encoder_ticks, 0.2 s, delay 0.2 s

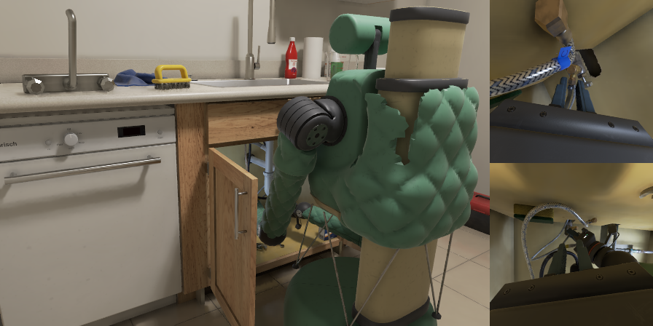R joints -7 5 -10 101 -3 -25 -10, 723 -170 93, 92 12 -38, -24 93 -27, 20. L joints 23 -7 -25 59 25 -17 -63, 924 -140 59, 78 -48 -40, 62 52 59, 18. Torso joints 283. Base. Camera -733 950 906, 82 -51 -28, -53 -85 1
1965,2107,1936,3202,2017,1760,1933,20,2315,1974,1763,2719,2332,1851,1335,18,283,0,0,2048

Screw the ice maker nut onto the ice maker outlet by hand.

1965,2107,1936,3203,2017,1758,1933,20,2384,2035,1661,2707,2497,1706,1271,7,282,0,0,2049
